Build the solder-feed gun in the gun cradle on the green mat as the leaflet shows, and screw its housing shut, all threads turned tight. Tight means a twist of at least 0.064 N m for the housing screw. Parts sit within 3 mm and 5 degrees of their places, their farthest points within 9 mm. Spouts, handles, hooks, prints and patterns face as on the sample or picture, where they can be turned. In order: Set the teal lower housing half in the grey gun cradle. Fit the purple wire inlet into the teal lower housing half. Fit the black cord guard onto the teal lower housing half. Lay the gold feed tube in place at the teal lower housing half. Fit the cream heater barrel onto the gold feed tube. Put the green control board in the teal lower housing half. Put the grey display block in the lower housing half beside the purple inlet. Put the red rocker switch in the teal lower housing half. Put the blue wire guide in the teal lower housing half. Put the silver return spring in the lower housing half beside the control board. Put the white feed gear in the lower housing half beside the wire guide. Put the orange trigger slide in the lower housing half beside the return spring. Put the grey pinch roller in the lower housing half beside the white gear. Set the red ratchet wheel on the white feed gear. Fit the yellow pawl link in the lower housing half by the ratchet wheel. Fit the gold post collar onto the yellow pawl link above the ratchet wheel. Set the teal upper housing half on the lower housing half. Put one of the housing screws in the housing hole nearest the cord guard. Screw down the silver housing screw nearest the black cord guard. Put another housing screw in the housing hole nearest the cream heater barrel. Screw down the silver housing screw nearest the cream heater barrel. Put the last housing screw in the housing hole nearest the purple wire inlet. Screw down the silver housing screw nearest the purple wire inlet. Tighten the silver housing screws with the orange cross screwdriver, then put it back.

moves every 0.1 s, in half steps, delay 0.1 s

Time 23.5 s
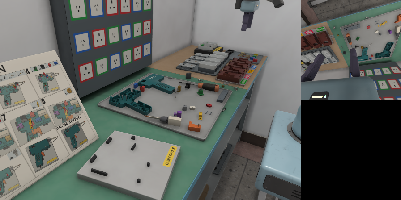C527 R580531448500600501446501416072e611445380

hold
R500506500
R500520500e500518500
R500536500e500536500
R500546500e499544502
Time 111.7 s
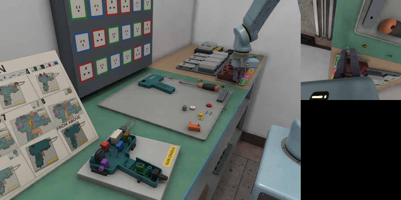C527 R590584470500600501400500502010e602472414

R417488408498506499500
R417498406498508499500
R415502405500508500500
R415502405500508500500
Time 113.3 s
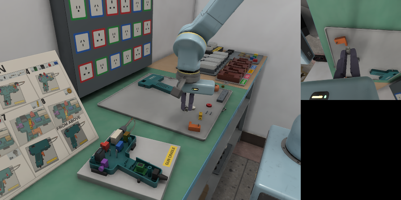C527 R519582387500600500403500526010e571471376

R417500406500508500500
R415500405500508500500
R415500405500506500500
R415502405499506502500
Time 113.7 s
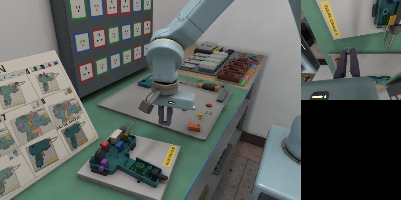C527 R501582366500600501405500532010e560477366

R419508408499506502500
R428514419
R447522441
R468526465
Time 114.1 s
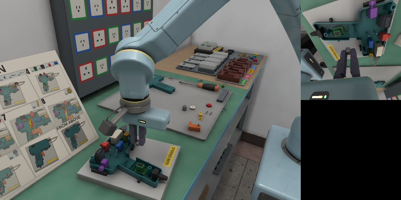C527 R485584347500600501406500535010e549486356

R487518486
R495506497e494504507
hold
hold
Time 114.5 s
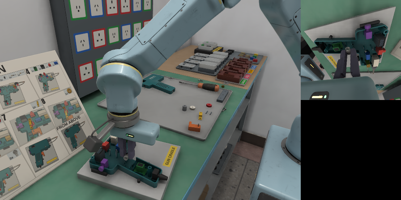C527 R482587344499600500406499535010e547488356

R502506499
R502512501
R500518500498502499500
R500522500
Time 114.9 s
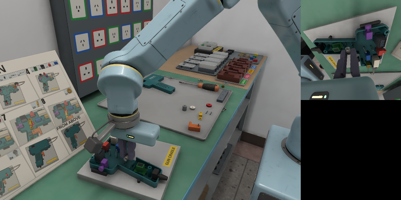C527 R482589344500600500406500535010e546489356

R500522500500500500500
R500516500
R500514500
R500512500
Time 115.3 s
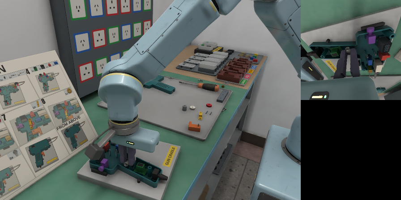C527 R482593344500600500406500535010e544491356

hold
hold
R500500500500500500504
hold
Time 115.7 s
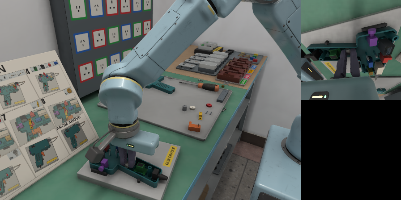C527 R482594344500600500406500535010e544491356

hold
hold
hold
hold
R500492500
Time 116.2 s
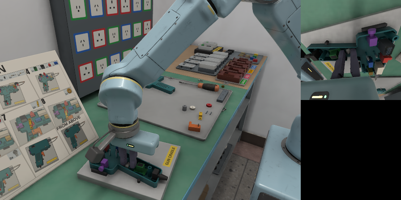C527 R482594344500600500406500535014e544491356

R498486501
R486488505
R477496508
R483504508
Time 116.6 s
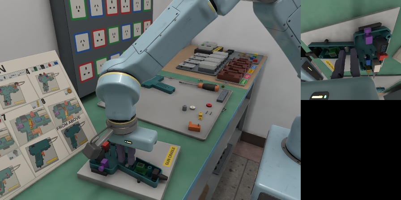C527 R479592345500600500406500535014e543492356

R493508502
hold
hold
hold
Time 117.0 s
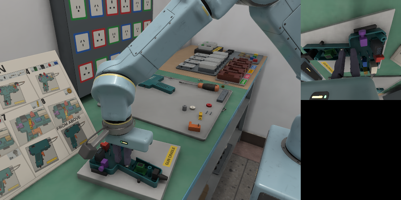C527 R478593345500600500406500535014e543493357

R501482502
R506460508500498500500
R528450534500490500500
R551454565500478500519
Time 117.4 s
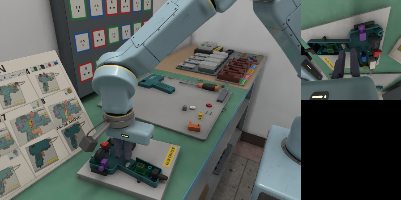C527 R481586348500600500405500532014e547488359

R567470590500458500500
R573490598500442500500
R577500601500436500500
R579500601500436500500
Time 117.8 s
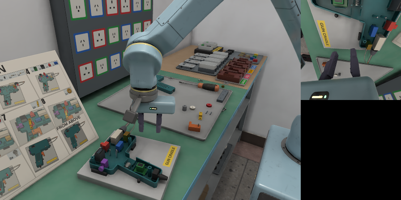C527 R496582369499600500400499494033e558478372

R580500604500434500500
R579500601500434500500
R579500601501434498500
R579500601502434499500
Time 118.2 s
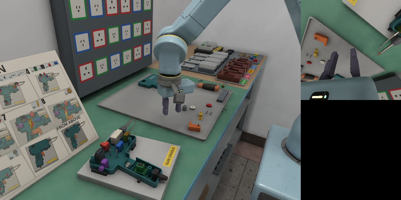C527 R513583391499600500415499448033e570473386

R580500604502434501500
R579504601500434500500
R572522596500442500500e539504564
R561542580501456498500
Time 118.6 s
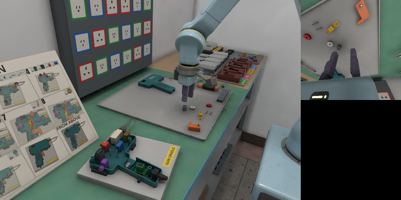C527 R529585413499600500448500415033e580471399

R541548554501474498500
R520542526
R508526510502498501500
hold
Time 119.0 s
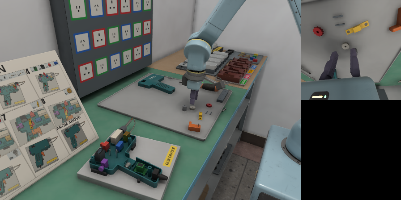C527 R535593421500600500459500409033e579475406

hold
hold
R500506500
R500514500
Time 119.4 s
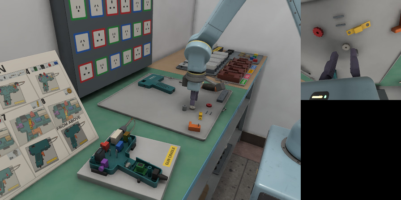C527 R535594421500600501458501409033e579475406

R499522502
R499528502
R499526504
R501516504
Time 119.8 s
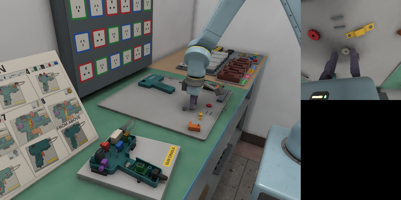C527 R535599422500600501459501409033e575478408

R501506502
R500502500
hold
R500500500500500500483
hold
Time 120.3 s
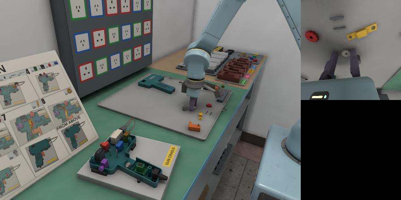C527 R535600422500600501458501409033e574478409

hold
hold
hold
hold
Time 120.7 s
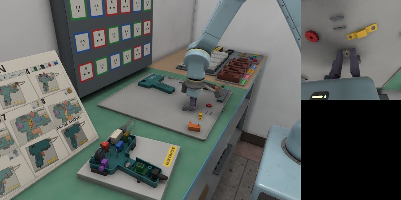C527 R535600422500600501458501409019e574478409

R500482500500500500496
R498460499500498500500
R490430489500484500500
R478414475498464499500
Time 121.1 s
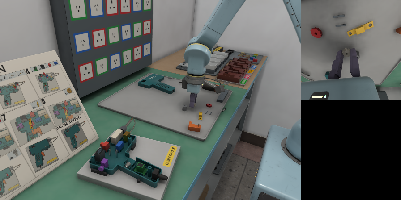C527 R534591421500600501463501407019e580474405

R462432455498440499500
R446462440500418500500
R437488432500410500500
R436498427500408500500
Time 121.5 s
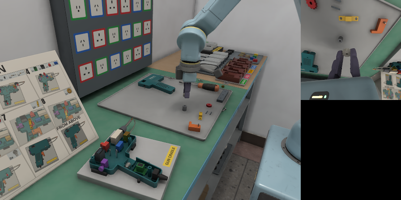C527 R523581407500600501525501403019e581472401

R436502429500408500500
R438500430498408501500
R438500430498410501500
R438500430500410500500
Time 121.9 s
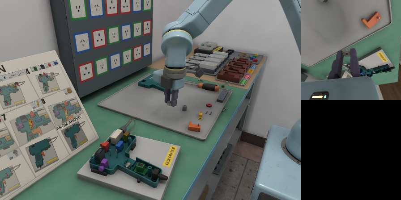C527 R511581394500600500575500434019e572477403

R436500427500406500500
R440500430499410502500
R438500430499410502500e445540506
R436502429500408500500e442544501
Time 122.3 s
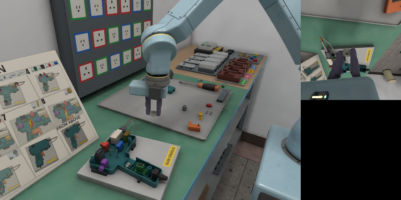C527 R498581378499600501600501497019e561484403

R436502429500406500500
R438502428498410499500
R435506425498420499500
R436514429499434502500
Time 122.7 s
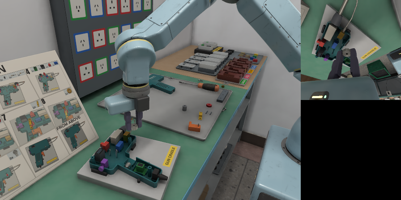C527 R482582360500600500577500564019e547494400

R452522446499460502500
R471526468500484500500
R487518486
hold
